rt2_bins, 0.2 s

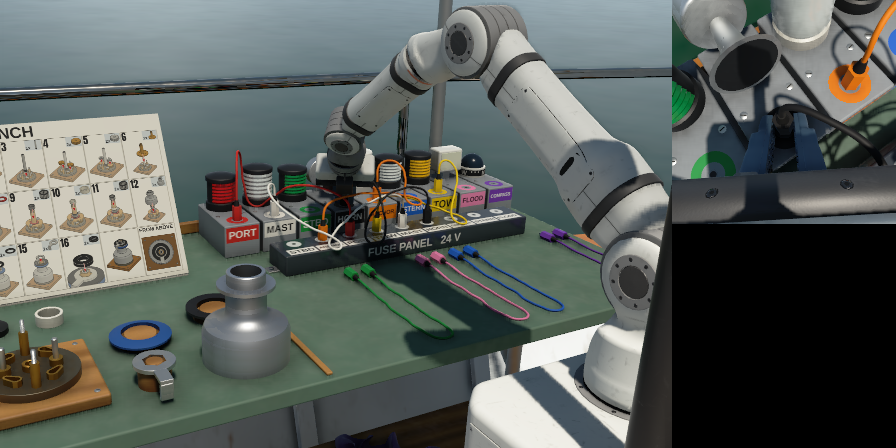R 828 3 935, 56 -32 -76, -50 -87 0, 16. Camera -517 771 1429, 82 -46 -34, -48 -88 3

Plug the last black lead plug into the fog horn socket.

0 128 128 128 128 128 128 189
